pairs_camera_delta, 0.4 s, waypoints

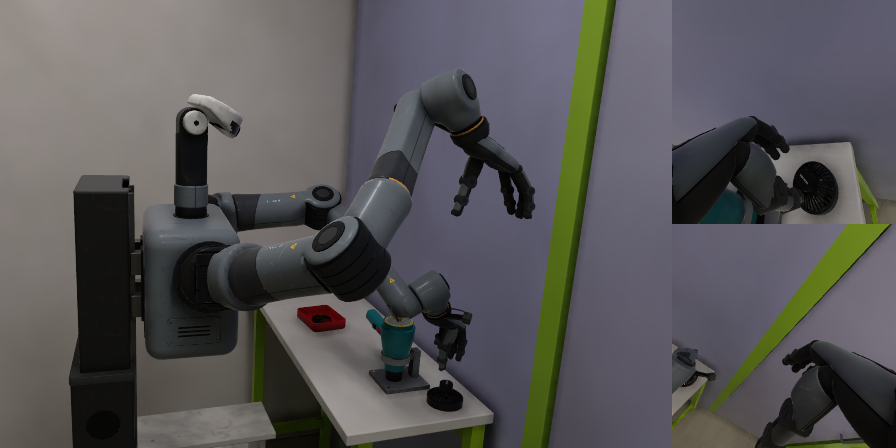R 269 -27 1073, -6 97 22, 95 -1 31, 96, tips 17 -13 122, 29 106 123, 6 107 125, -18 107 121. L 266 317 1421, -5 97 23, -57 16 -81, 53, tips 17 -12 124, 27 -81 125, 6 -82 125, -13 -40 67. Base. Camera 717, 6 -97 -22

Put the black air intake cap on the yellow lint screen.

R: position x=-1 y=+0 z=+0 thumb thumb_x=+0 thumb_y=+0 thumb_z=+0 | L: position x=-1 y=+16 z=+3 rotation rx=+0.0 ry=+0.2 rz=-0.2 grip=-1 thumb thumb_x=+0 thumb_y=-1 thumb_z=+0 index index_x=+0 index_y=+0 index_z=+0 middle middle_x=+0 middle_y=+0 middle_z=+0 ring ring_x=+0 ring_y=+0 ring_z=+0 | base forward=+0 left=+0 turn_left=+0.0
